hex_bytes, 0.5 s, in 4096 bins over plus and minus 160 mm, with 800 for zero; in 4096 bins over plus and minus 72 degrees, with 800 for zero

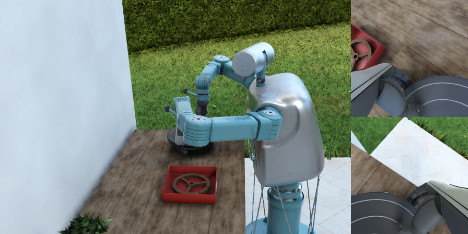R 73 738 1639, -23 74 -63, 26 67 70, 40, tips 15 19 124, 24 75 125, 6 74 125. L 0 738 1440, 23 74 63, 25 -67 70, 41, tips 15 -19 124, 24 -74 125, 6 -75 125. Base. Camera 800, -2 38 92, 100 6 0

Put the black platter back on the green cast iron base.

80486A7908008008009498008008008008008008008008007FA7A27A380080080093A800800800800800800800800800800800800
